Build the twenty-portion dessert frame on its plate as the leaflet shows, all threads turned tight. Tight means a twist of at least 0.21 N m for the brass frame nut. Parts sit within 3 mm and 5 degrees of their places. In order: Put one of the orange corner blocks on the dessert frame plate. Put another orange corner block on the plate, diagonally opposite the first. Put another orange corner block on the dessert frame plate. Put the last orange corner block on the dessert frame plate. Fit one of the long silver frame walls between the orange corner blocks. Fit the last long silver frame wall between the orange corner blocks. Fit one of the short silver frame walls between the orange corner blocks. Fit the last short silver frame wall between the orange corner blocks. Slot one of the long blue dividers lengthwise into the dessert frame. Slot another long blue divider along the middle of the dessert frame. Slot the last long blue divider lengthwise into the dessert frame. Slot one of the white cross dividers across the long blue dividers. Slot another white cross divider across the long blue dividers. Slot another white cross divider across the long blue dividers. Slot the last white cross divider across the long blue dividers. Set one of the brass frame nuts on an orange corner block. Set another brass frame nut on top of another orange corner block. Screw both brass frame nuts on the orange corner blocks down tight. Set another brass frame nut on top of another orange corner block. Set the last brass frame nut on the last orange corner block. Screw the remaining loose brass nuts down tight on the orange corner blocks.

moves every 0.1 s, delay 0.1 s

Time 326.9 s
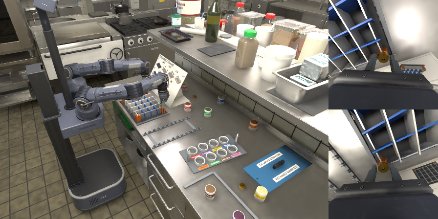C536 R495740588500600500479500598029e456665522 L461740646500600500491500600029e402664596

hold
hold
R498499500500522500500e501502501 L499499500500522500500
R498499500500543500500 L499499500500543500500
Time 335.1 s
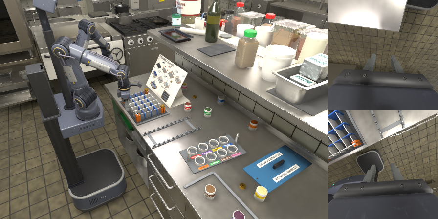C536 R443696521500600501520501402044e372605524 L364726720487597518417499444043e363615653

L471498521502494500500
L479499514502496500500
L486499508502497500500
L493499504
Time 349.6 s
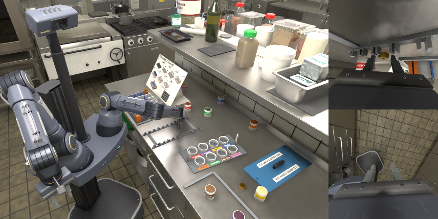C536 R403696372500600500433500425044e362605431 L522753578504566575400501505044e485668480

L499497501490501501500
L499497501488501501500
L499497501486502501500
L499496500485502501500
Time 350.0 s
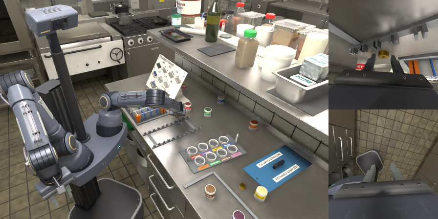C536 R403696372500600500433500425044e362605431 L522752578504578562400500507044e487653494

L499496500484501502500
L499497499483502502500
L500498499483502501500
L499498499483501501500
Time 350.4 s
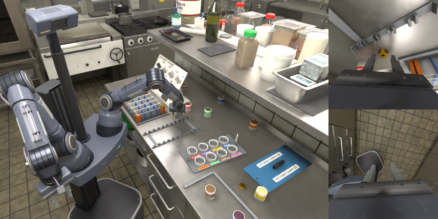C536 R403696372500600500433500425044e362605431 L522751577503591541400499510044e486638515

L499498499483501502500
L499499499483502501500e493489543
L499499499484502501500
L499500499486501501500
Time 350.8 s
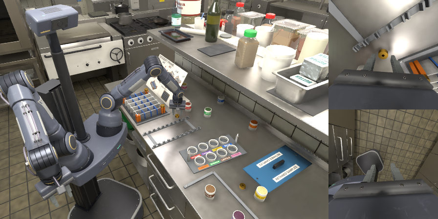C536 R403696372500600500433500425044e363605431 L522751577502599517401500512044e483632534

L500500499487501501500
L499499499489501501500
L499499499492501500500
hold
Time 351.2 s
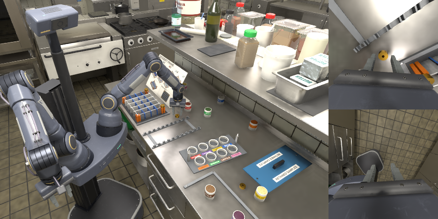C536 R403696372500600500433500425044e363605431 L522751576501600501401500514044e481632544

L499499500499500500500
hold
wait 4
L498500500
hold
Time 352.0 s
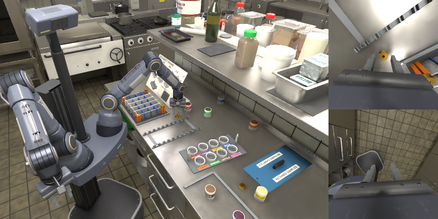C536 R403696372500600500433500425044e363605431 L522751576500600500401500514044e481633545

L498499500
hold
hold
L499503500
L499507500
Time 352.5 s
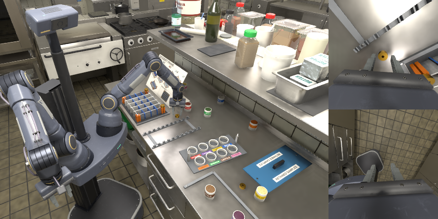C536 R403696372500600500433500425044e363605431 L522751576500600500401500514044e481633545

L500508500
L499507500
hold
hold
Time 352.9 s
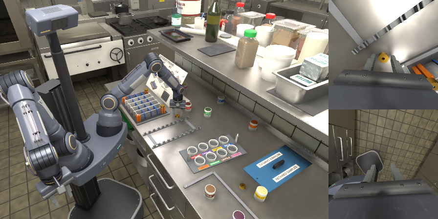C536 R403696372500600500433500425044e363605431 L522755576500600500401500514044e483635546

hold
L500499500500500500477
hold
hold
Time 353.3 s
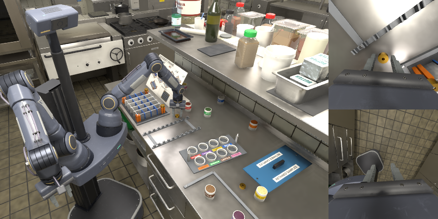C536 R403696372500600500433500425044e363605431 L522755576500600500401500514044e483635545

hold
hold
hold
hold
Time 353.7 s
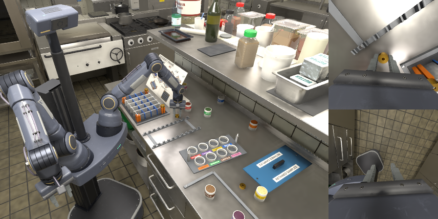C536 R403696372500600500433500425044e363605431 L522754576500600500401500514029e483635545

hold
hold
L499499500500500500490
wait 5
R501503495500496500503 L498491499
R504506488500492500500 L498481498
R508510479500487500500 L497470497
R511514472500482500500 L495462495500498500500
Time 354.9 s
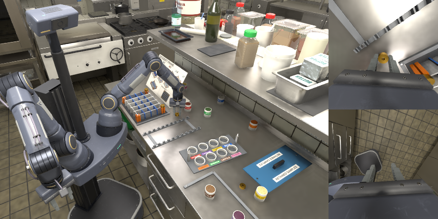C536 R405698367500600500442500418047e363605424 L521747576500600500401500514029e479630544

R514518465500476500500 L486462488500492500500
R516521460500473500500 L477467481500486500500e472473484
R518522458500472499500 L473474477500480500500
R519523457499471499500 L471478476500475501500
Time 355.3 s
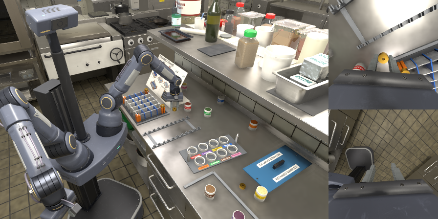C536 R411706353500600501473501404047e366609408 L515734570501600500400501499029e470621540

R518522458499471500500 L473484481499472501500
R519522458499471500500 L477488486499471500500
R519522458499471499500 L481491489500471500500
R519522458499471499500 L482492491500471501500e486493487
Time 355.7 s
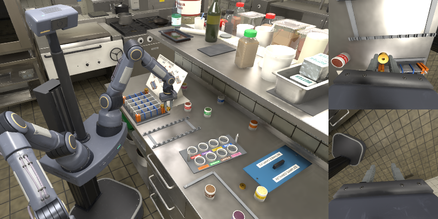C536 R421717332500600501522501402047e374623383 L503727561501600500412501453029e456612535

R518521458499471499500 L484493492500471501500e489495486
R517520461499473500500 L486494493500471500500e490496487
R516518465499475500500 L486495495499472500500e491496487
R514515469499478499500 L487495495499474500500
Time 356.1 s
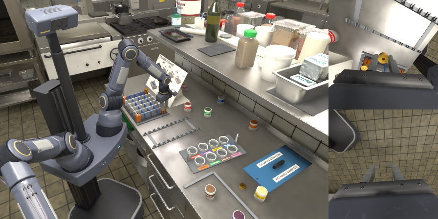C536 R429727314500600501559501419047e380639368 L497725558501600500440500420029e451609529

R511512475499483499500 L489496496500477500500
R509509481499487500500 L491497497500482500500
R506506487499490500500 L494498499500488500500
R504504492499493500500 L495498500500491501500
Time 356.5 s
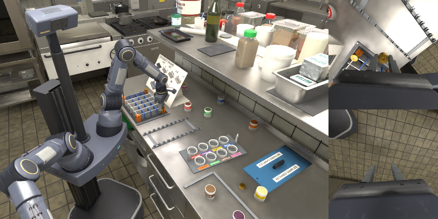C536 R433732305500600501575500434047e385649362 L493723556501600500465500406029e448609524

R501501496
R500499499
hold
hold
hold
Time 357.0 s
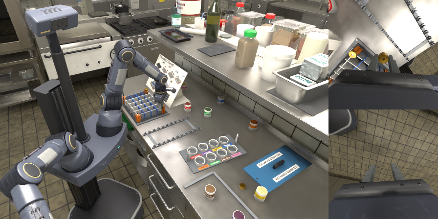C536 R433732304500600500577500436047e386650362 L493723556500600500469500405029e448609523

hold
R500498501 L500500502
hold
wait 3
B501499504
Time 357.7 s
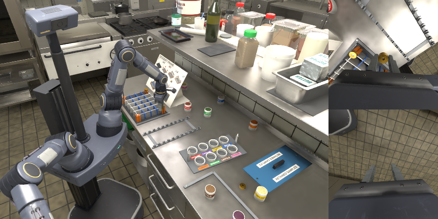C536 R434732304500600500577500436047e386650362 L493723556500600500469500405029e449609523

B501497512
B502494520
R499499501 B503492528
B504490536
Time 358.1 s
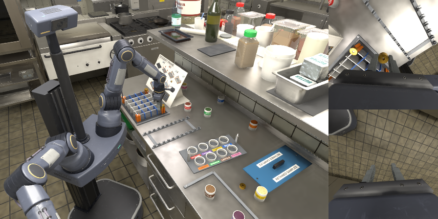C536 R444732304500600500580500440047e393650360 L489723560500600500474500403029e447609525

B505488545
B506486550
B507484557
B508483564
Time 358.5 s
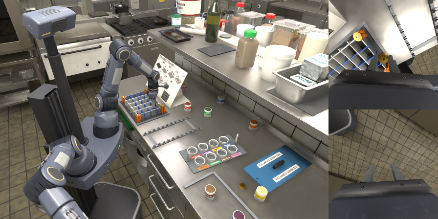C536 R472732309500600500589500454047e413650356 L477723569500600500489500401029e440609527

B508482567
B509481572
B509479576
B509479577
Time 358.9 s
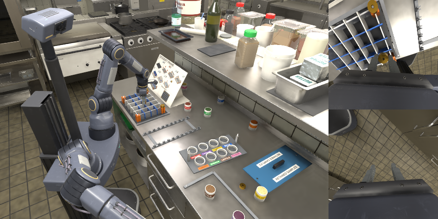C536 R509732323500600500597500474047e442650356 L458723577500600500511500401029e431609529

B510479580
B511478581
B510478583
B510479581
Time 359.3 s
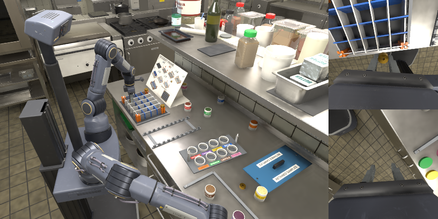C536 R547732349500600500600500499047e474650364 L434723582500600500535500407029e420609529

B510479578
B509479575
B509480572
B508482568
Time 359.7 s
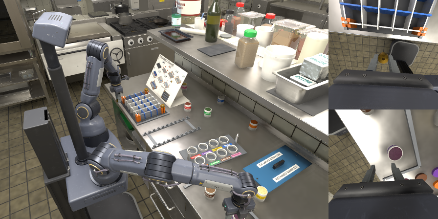C536 R576732380500600500598500522047e501650378 L412723581500600500556500417029e411609526

B508483564
B507484559
B506486553
B505488544
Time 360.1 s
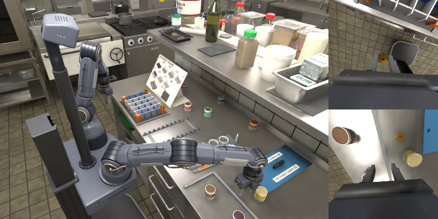C536 R593732409500600500592500539047e519650393 L395723577500600500570500429029e404609523

B504490537
B503492529
B503494521
B502496513
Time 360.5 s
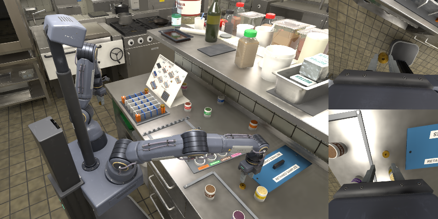C536 R599732425500600500588500548047e528650402 L387723573500600500577500436029e401609520

hold
hold
hold
hold
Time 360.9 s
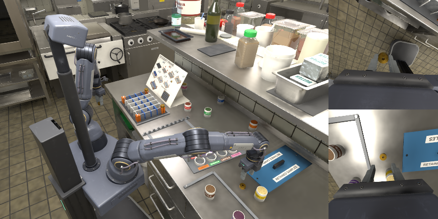C536 R600732426500600500588500548047e528650403 L386723573500600500577500436029e400609520

R499501500
R498508500
R498517500
R498527501500499500500
